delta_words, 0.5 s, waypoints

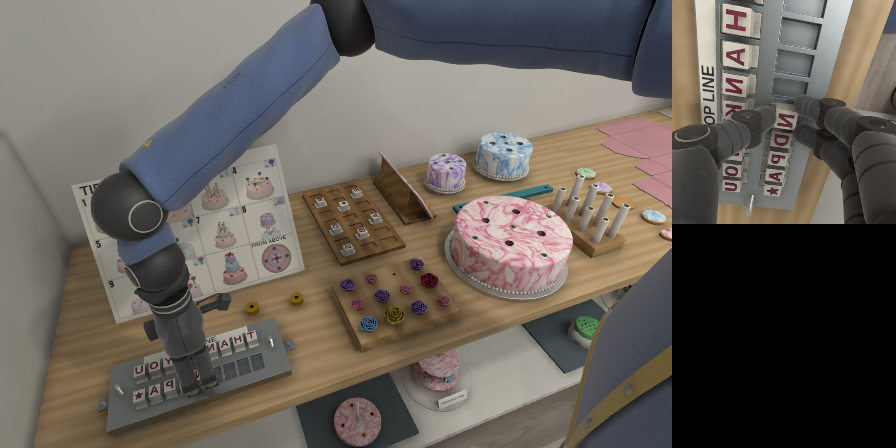R -269 666 408, -1 100 -2, 43 -1 -90, 16, tips 0 -19 177, 15 18 178, -15 20 178. Camera 1563, -2 64 77, 100 3 0

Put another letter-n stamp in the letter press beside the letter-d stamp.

R down 3 close 15t500502499i500499499m500498499
